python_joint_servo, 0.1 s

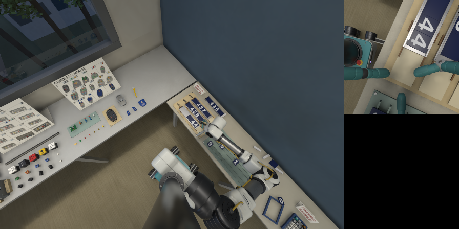R joints 58 27 -92 118 60 -79 106, 388 53 23, -8 17 -98, 96 -26 -12, 46, tips 0 -29 167, 26 15 168, -26 14 167. Torso joints 454. Base. Camera 20 35 1145, 26 25 -93, 69 -72 0
arm.servo_j([1.006, 0.480, -1.610, 2.051, 1.053, -1.373, 1.852])
arm.gripper.move(0.046)
arm.move_thumb(0.000, -0.029, 0.167)
arm.move_index(0.026, 0.015, 0.168)
arm.move_middle(-0.026, 0.014, 0.167)
torso.move(0.454)
base.move(0.000, 0.000, 0.000)

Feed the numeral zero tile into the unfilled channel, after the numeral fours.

arm.servo_j([1.010, 0.668, -1.577, 2.143, 1.111, -1.382, 1.859])
arm.move_thumb(0.000, -0.029, 0.168)
arm.move_index(0.026, 0.015, 0.167)
